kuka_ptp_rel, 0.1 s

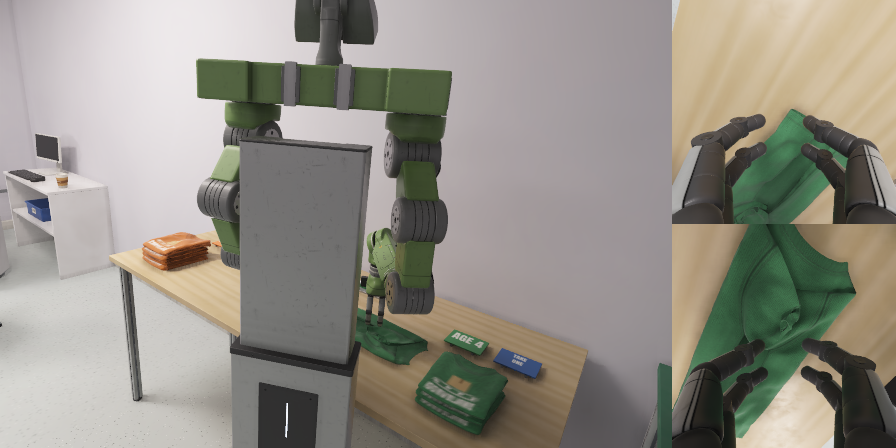R joints -18 -40 27 112 137 123 -29, 266 -140 90, 0 0 -100, -100 -8 0, 40, tips 19 -28 146, 18 28 146, -18 28 147, -18 -28 147. L joints -15 -37 48 86 139 120 -22, 345 124 91, 0 0 -100, 100 8 0, 41, tips 18 28 146, 18 -28 146, -18 -28 146, -18 29 146. Torso joints 844. Base. Camera -881 -228 733, 94 19 -29, 22 -97 6

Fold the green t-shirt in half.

R: PTP_REL {A1 0.10, A2 -0.03, A3 -0.01, A4 0.02, A5 0.05, A6 -0.05, A7 -0.07}
R: GRIP(40.4)
L: PTP_REL {A1 -0.08, A2 0.00, A3 0.01, A4 0.00, A5 -0.04, A6 0.02, A7 0.07}
L: GRIP(40.9)
SET_base({forward 0.0, left 0.4, turn_left -0.09})
